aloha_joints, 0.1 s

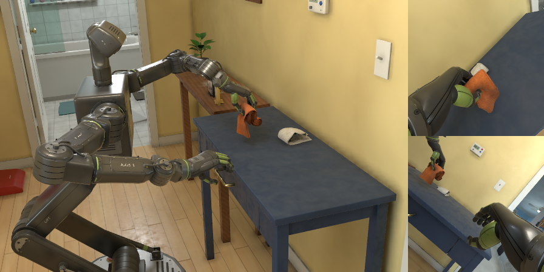R joints 79 115 -99 133 24 8 55, 377 -340 238, 58 29 -76, 68 33 65, 38, tips 15 20 124, 21 73 126, 4 73 125, -13 74 122, -28 76 109. L joints 100 35 -89 108 57 -78 72, 540 84 279, 13 -1 -99, -99 7 -14, 12, tips 19 -47 120, 20 -75 125, 4 -72 125, -12 -68 122, -27 -70 110. Torso joints 291. Base. Camera 216 -1624 896, 9 92 -38, 99 -11 -5
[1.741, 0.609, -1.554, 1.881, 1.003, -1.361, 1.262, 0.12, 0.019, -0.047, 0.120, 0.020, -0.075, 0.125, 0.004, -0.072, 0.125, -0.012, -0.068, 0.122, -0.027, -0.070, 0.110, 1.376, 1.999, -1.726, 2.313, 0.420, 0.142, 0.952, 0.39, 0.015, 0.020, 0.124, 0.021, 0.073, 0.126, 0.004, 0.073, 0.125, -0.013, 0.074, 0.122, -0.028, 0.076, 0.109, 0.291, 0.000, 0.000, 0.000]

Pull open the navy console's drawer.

[1.741, 0.609, -1.554, 1.881, 1.001, -1.362, 1.264, 0.00, 0.021, -0.075, 0.102, 0.020, -0.051, 0.118, 0.005, -0.061, 0.121, -0.012, -0.065, 0.121, -0.027, -0.070, 0.109, 1.704, 1.995, -2.076, 2.345, 0.477, 0.101, 0.765, 0.40, 0.015, 0.020, 0.125, 0.021, 0.073, 0.126, 0.004, 0.074, 0.125, -0.013, 0.075, 0.122, -0.028, 0.076, 0.109, 0.291, 0.000, 0.000, 0.000]
